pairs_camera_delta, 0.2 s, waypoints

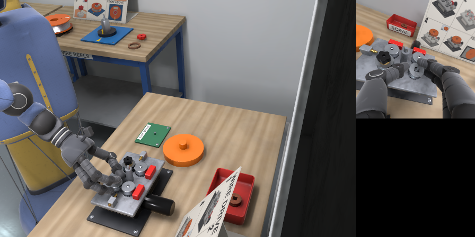R -183 175 945, 77 63 7, -26 41 -88, 27, tips 0 -27 177, 15 12 175, -15 32 179. Base. Camera 809, -6 -79 -61

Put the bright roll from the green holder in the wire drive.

position x=-1 y=-1 z=-1 rotation rx=+0.0 ry=-0.3 rz=-0.3 grip=+10 thumb thumb_x=+0 thumb_y=-6 thumb_z=-1 index index_x=+0 index_y=+11 index_z=+1 middle middle_x=+0 middle_y=+5 middle_z=-1 | base forward=+0 left=+0 turn_left=+0.0
